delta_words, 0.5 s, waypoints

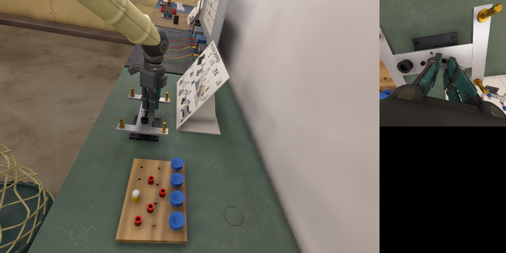R -75 434 639, -1 100 -1, 38 1 92, 16. Camera 1390, 11 62 77, 99 -17 0

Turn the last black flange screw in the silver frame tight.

R left 3 down 1 away 14 tipaway 1 ccw 68 tipleft 1
